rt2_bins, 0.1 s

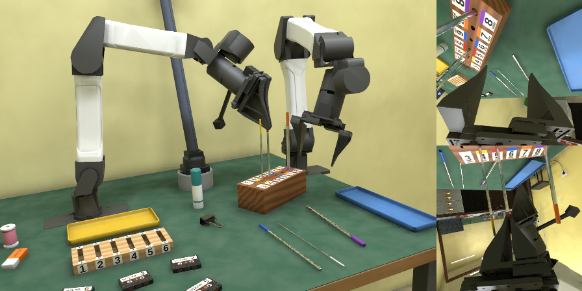R 210 116 971, 67 48 -57, -58 81 0, 4. L 275 210 892, 5 -38 -92, 73 64 -23, 75. Camera 987 -324 1137, -90 37 -23, 39 92 -6

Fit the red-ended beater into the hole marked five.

0 128 128 127 128 128 128 208 128 128 128 128 128 128 0
